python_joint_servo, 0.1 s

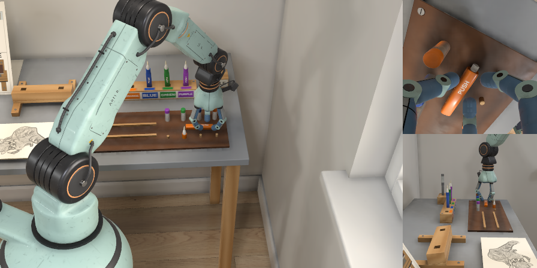R joints 14 36 96 4 40 138, 492 -123 833, 0 1 -100, -91 -42 0, 31, tips 0 -23 146, 20 12 147, -21 12 146. Torso joints 250. Base. Camera -658 -606 2015, 65 29 -70, 41 -91 1
arm.servo_j([0.239, 0.636, 1.670, 0.076, 0.690, 2.411])
arm.gripper.move(0.031)
arm.move_thumb(0.000, -0.023, 0.146)
arm.move_index(0.020, 0.012, 0.147)
arm.move_middle(-0.021, 0.012, 0.146)
torso.move(0.250)
base.move(0.000, 0.000, 0.000)

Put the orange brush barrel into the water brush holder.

arm.servo_j([0.239, 0.655, 1.673, 0.078, 0.666, 2.408])
arm.move_thumb(0.000, -0.024, 0.146)
arm.move_middle(-0.021, 0.011, 0.146)
